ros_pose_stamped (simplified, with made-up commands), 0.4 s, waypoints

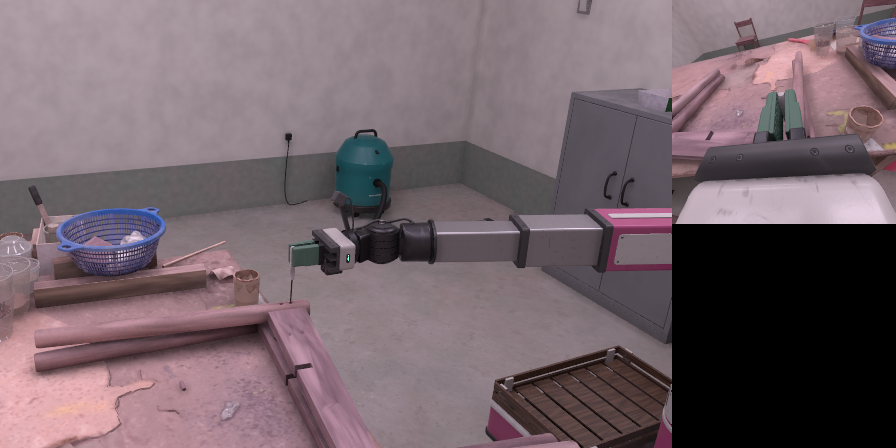R 261 959 170, 4 100 -1, 100 -4 -1, 7. Camera -810 1428 707, 83 -42 -37, -44 -90 5
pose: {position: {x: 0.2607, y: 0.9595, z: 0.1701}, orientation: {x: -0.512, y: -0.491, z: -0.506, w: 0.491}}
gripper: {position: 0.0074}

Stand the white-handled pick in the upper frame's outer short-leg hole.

pose: {position: {x: 0.2611, y: 0.9597, z: 0.1621}, orientation: {x: -0.512, y: -0.491, z: -0.506, w: 0.491}}
gripper: {position: 0.0000}
